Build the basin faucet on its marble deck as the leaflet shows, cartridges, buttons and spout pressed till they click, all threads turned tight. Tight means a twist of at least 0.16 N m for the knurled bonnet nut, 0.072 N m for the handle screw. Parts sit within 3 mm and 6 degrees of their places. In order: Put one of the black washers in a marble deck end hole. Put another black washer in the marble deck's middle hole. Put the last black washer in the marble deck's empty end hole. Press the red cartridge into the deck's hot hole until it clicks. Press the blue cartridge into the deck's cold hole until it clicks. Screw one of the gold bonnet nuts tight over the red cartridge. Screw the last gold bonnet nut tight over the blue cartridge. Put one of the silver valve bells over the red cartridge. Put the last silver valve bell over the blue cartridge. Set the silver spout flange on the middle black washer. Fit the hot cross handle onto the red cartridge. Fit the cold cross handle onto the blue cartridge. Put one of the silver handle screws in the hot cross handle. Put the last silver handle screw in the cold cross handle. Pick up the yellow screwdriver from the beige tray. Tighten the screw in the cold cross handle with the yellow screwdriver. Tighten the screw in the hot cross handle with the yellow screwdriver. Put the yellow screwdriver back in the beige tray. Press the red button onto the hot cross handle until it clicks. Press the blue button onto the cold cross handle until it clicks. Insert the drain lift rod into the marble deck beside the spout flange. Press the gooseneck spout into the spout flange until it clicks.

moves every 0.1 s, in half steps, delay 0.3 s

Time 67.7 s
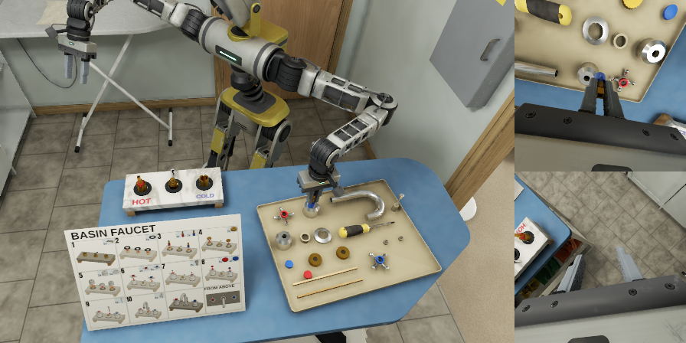C549 R362688499480588457410500543052e385649593 L552729415500600500404500473012e604679467

L396490527501506503500
L399492532500506500500
L400492535500506500500
L402490537
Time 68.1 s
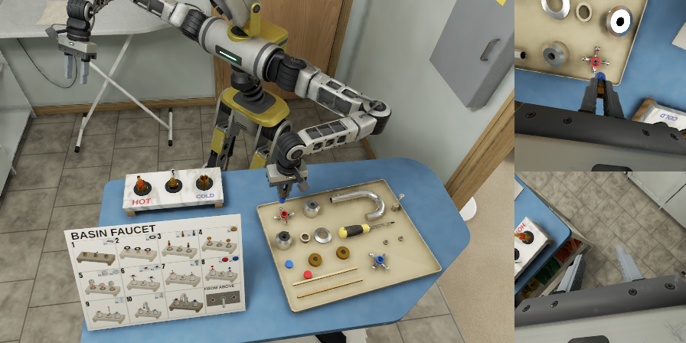C549 R362688499480588457410500543052e385650593 L529727418500600500403500477012e595675452

L403492540500504500500e417476450
L401492539500506500500
L402490537499506502500
L402490537499506502500
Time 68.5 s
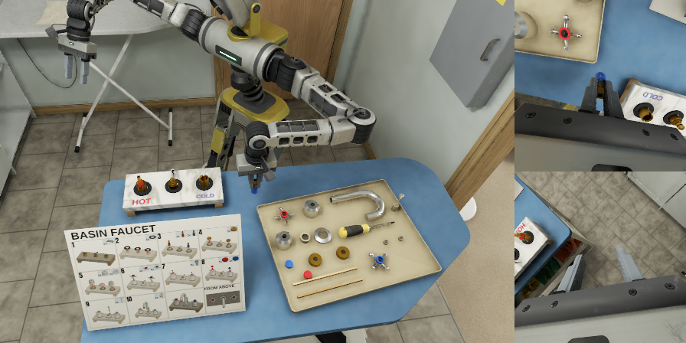C549 R362688499480588457410500543052e385649593 L507725426501600500402501480012e580672439

L403492538502506501500
L403492538502506501500
L413494535499504502500
L437502526
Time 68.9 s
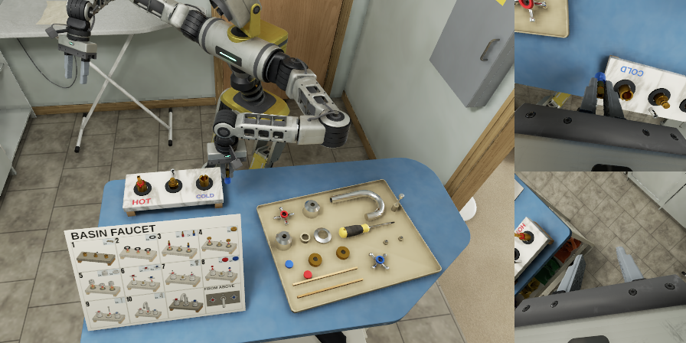C549 R362688499480588457410500543052e385650593 L486723434501600500401501485012e560667430

L464510514499502502500
L485510506
hold
hold
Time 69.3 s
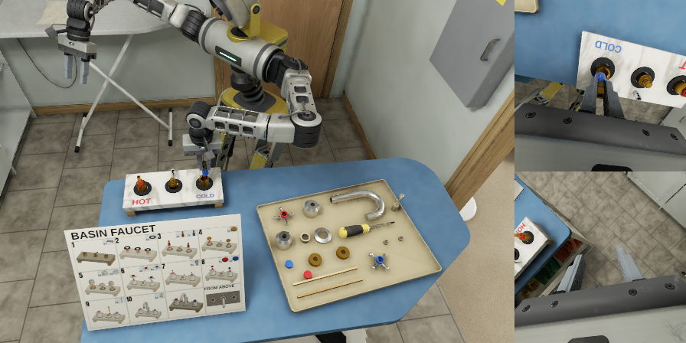C549 R362688499480588457410500543052e385650593 L469723440501600500401501487012e541665427

hold
L501510498500502500500
L501520498
L502522501
L502520501
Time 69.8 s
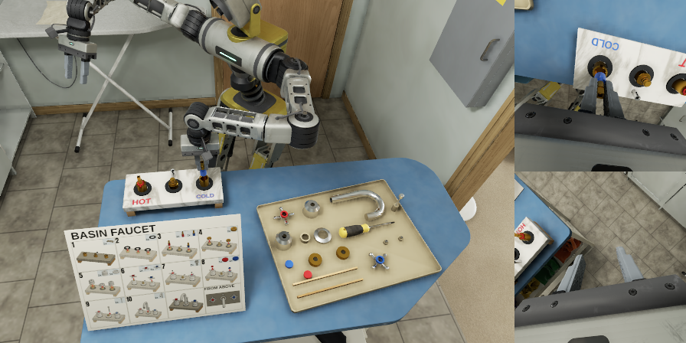C549 R362688499480588457410500543052e385650593 L468724440500600500401500488012e539666427

L500520500
L500520500
L500522500
L500522500
